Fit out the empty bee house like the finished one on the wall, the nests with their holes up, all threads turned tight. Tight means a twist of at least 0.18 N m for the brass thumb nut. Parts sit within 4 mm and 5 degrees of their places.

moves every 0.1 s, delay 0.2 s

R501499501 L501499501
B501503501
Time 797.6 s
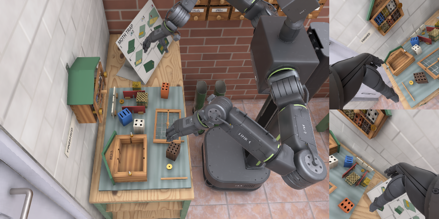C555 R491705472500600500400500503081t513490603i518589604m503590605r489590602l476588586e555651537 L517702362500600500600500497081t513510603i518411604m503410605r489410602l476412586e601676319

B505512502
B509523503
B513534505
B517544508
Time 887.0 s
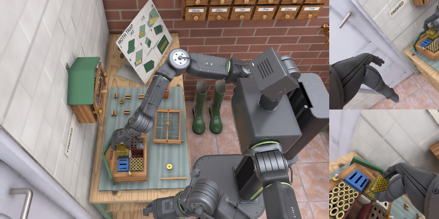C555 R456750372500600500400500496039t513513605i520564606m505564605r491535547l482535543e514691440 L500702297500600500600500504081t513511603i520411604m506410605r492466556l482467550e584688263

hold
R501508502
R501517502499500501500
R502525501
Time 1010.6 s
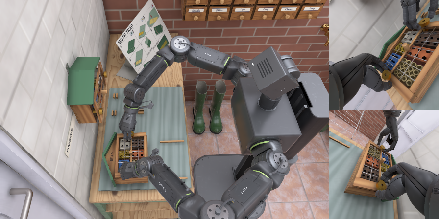C555 R464757393499600497474497403030t512518605i519561605m506560605r492534555l482533550e518705471 L466757346498600500600502491031t512482604i520439605m505439605r492466555l482467550e535690289

L501499500t501493499i499504500m500503500r500500499l500500499
Lt499500500i500499500m501501501r500500501l500500501
Lt500502500i500498500r500500501l500500501
hold
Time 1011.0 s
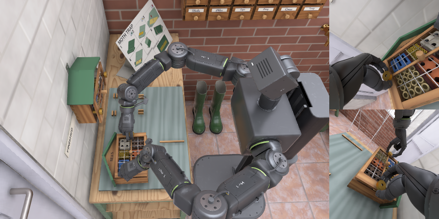C555 R463757393500600496496496400029t512519605i519560605m506560605r492534555l482533550e517708468 L466757346496600499598504522025t513479604i520443605m505440605r492466555l482467549e533689293

hold
R501499500 L500499502
Rt500504500i500497500m499498501 L500499503t500498500i500503500m500504499
Rt500506500i500495500m499496501 Lt500496500i500505500m500506499
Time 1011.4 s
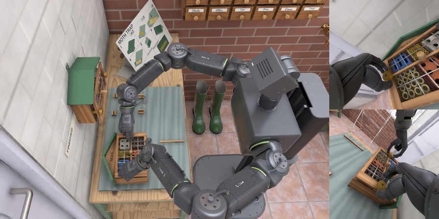C555 R463757393500600496496496400029t512519605i519560605m506560605r492534555l482533550e517708468 L466757347496600499597504522029t513482604i520440605m506440606r492466556l482467551e533689293

R501499500t500506500i500495500m500495500 Lt500496500i500505500
Rt500500499i500495500m500494500 Lt500496500i500505500m500505500
Rt500505498i500498499m500498499 Li500501500m499501500l500500499
Rt501515496i500494498m500495498r500500498l500500499 Lt501488497i499504498m499505498r500500498l500500498
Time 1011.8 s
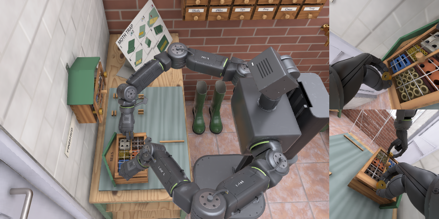C555 R464757393500600496496496400022t513521605i520556606m505556606r492534555l482533550e517708468 L466757347496600499597504522022t513479604i520446605m506445605r492466556l482467551e532689294

Rt502524493i499491497m500492496l500500498 L501500500t502479493i499508497m499509496
Rt503526491i499489497m500490496r500500497 Lt502477492i499509497m500510495r500500497l501500498
Rl501500498 L501500499500501500500t502481494m500510496l501500498
Ri498488496r500500498l501500498 L501499499500506500500t502479493i499509498m500511496r500500498
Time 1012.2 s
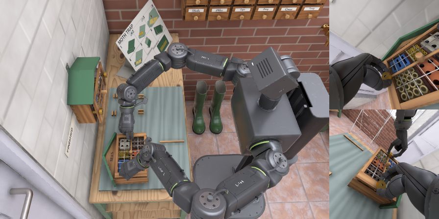C555 R463757393500600496496496400018t513524604i520555605m505555605r492534553l482533548e517708468 L466757347497600499598504522018t513477604i520448604m505445605r492466554l482467548e532689294

R501499499t502521492i498490496m499491496r500500498 L501499500500512500500t502478492i498509497m499512495r500500498l500500498
Rt502524491i498488496m499490496r500500498l500500498 L501499500500516500500r500500498l500500498
Rr500500498l500500498 L501500500500518500500t501481494i499506498m500510496r500500498
Ri498489497r500500498 L501499500500519500500t500485495i499505498m501508497r500500498l500500498
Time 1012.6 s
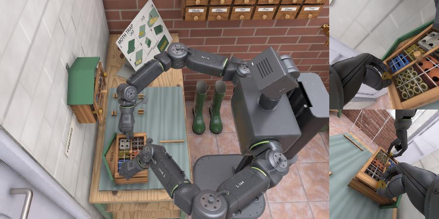C555 R463757393500600496496496400018t513524604i520554605m505554605r492534551l483533546e517708468 L466757347497600499599503514017t513477604i520448605m505446605r492467551l482467546e533689293

Rr500500498l500500498 L501499500500519500500t498485495r500500498
L501499500501519500500t497483495m500508497l500499498e506501492
L501499500501518500500t497481494i499507498m500509496r499499499
L501499500501513500500t497479493i499508498m500511496
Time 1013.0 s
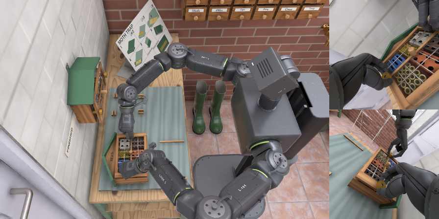C555 R463757393500600497496497400018t513524605i520554605m505554605r492534549l482533544e517708467 L466757347497600500599503490017t516477604i519448604m505446605r492467549l482467544e536690288

Rr500501499l500501499 Lt496478492m500511495l500499499
Lt495479492r500499499
hold
hold
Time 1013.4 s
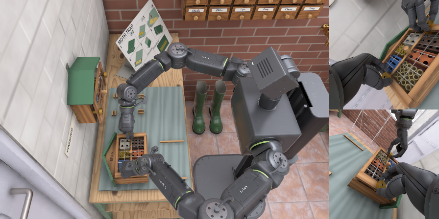C555 R463757393500600496496496400018t513524604i520554605m505554605r492534548l482534543e517708467 L466757348497600501598503479016t517476604i519449605m506446605r491466548l482465543e537690287

Ri498488496r499501499l500501500 L501500498500504500500
L501500498500509500500t494479492r500499499
Rt502521493i498490497m500493497 L501499497500512500500
Rt501517495i498492498m500494498r500501500 L501499497500514500500
Ri498491497 L501499497500514500500
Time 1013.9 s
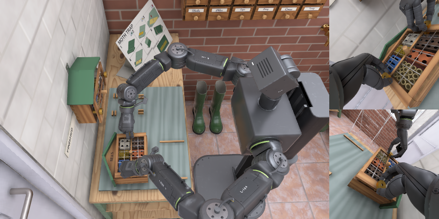C555 R463757393500600496496496400018t513524604i521554605m505554605r491535547l482535543e517708467 L466757348497600501596503473015t516475604i519450604m506446605r492465547l482465542e538691286

L501499498500514501500t493481493i500505498m499513495
Rm500493497
Ri498489497m500492497 Lt491482493m499514494
Rt501519493i498488496m500491496 L501499499500502500500
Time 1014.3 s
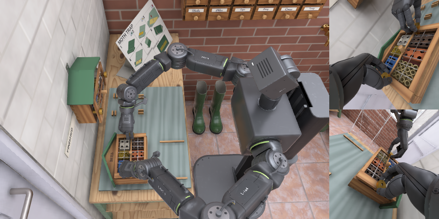C555 R463757393500600496496496400018t513525604i520556605m505555605r491536547l482535543e516708467 L466757347497600502591503459014t516474604i520450604m505445605r492464547l482465542e539692285

Rt502521492i498487496m500489496
Rt502522491i498486495m500489495
hold
Rt501522492 L501499499500502500500t490483493i499503499m500515493
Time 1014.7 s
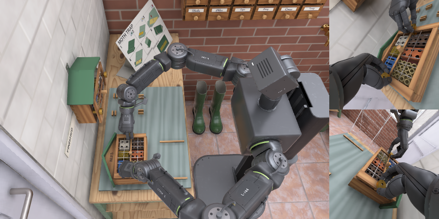C555 R463757393500600496496496400018t513525604i520556605m506555605r491536547l482535543e516708467 L466757347497600502590504456013t516473604i520451604m504444605r492464547l482465542e539692284

R501499502 L501499499500505500500
L502499499500508500500e500500500
R501499503 L502499498499510500500
L501499498499508500500
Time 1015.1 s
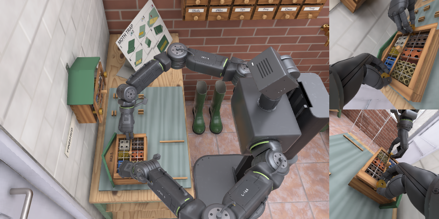C555 R463757393500600496496496400018t514526604i520557605m506556605r491536547l482535543e516708467 L466757348497600502588504452012t514472603i519452603m505444605r492464547l482465542e539692284

Rt501519493i497484495m499487495 Lt491486493i499504498
L501499498500502500500
hold
hold
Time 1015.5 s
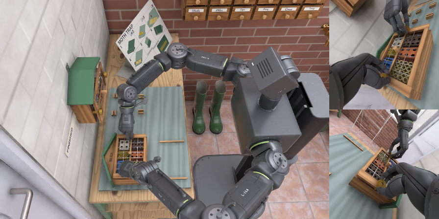C555 R463757393500600496496496400018t514527604i520557606m505557605r491536547l482535543e517708467 L466757348497600502584504446010t513471603i519455602m505444605r492464547l482465542e539692284

Lt492487495i500501500m500517492
R501499500500500500500 L501499500500500500500
hold
hold
L501499499t496486495i500503500m497516494
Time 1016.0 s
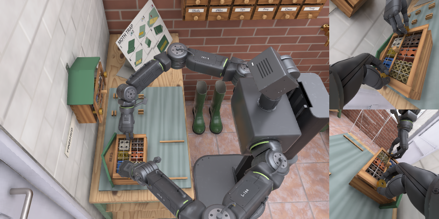C555 R463757393500600496496496400018t514527604i520557606m505556605r491536547l482535543e516708467 L466757348497600503584504445008t511470603i519456602m507444605r492464547l482465542e539692284

Rt500519493
Rt499512496i499489497m500491497 Lt499492497m498511496
Rt500503499i500497499m500498499 Lt500499500i500499500m500503499
Rt500499500i500501500m500501500 Lt500502500i500497500m501500499
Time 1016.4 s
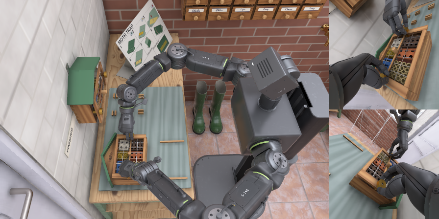C555 R463757392500600496496496400018t514527604i520558606m505556605r491536547l482535543e516708467 L466757348497600503583504445004t509468602i519458602m507446605r492464547l482465542e539692284

Rt500499500i499501500m500501500 Lt499503500i500496500m501499499
Rt500498500i499501500m500501500 Lt499503500i500496500m501499499
Rt500497500i500501500m500501500 Lt499504500i500496501m500499500
Rt500493500i500504499m500504499r500500501l500500501 Lt500510501i501490502m499494500r500500501l500500501
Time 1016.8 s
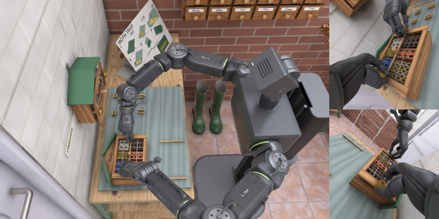C555 R463757392500600496496496400022t514525604i520560606m505559606r491536547l482535543e516708467 L466757348497600503583504445009t510470603i519455602m508443605r492464547l482465542e539692284

Rt499494500m500504499r500497503l501497503 Lt502510501i501488502m499493500r500501505l500501502
Rt499495500r500498505l500499503 Li501490502m498495500r500501504l500502505
Ri500498500m500499500r500499503l501498503 Lt502504501i500493501m498500500l500501503
Rr500500502l500500504 L500499500500498500500t502502501i500496501m498502500r500502503
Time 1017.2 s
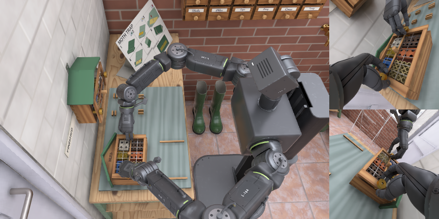C555 R463757393500600496496496400032t513519604i520564605m505563605r492534549l482533545e516708467 L466757347497600502584504445027t510480604i519444604m507437605r492465550l482466544e539692284

R502499497r500500502 L498499498499493500500r500502503l500500501
R501499495500501501500 L497499495499487499500
R501499496500502501500r500500502 L496499494499482499500r500500502l500500501
Rr500500502l501500501 L496499495500474500500r500499502l501500503
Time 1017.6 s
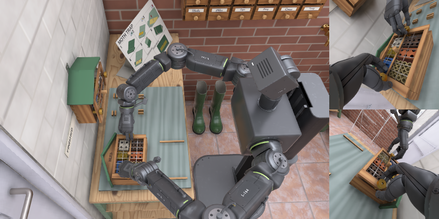C555 R463757392500600496496496400032t513517604i520562605m505562605r492534553l482533549e516708467 L465757347497600502586504449032t512483605i520439605m505438605r492467553l482467547e539692284

R501499500500502500500 L498499497500460500500
R501499500500502500500r500500501 L499499499500451501500t500499500e485491521
Rt500507499i500497500m500497499 L500498500500454501500t500494499i500503500m500502500
R502500501500501500500t500500501i500501500m501500500 L500498501499465502500t501489498i500505499m500504499r500500498l500500498
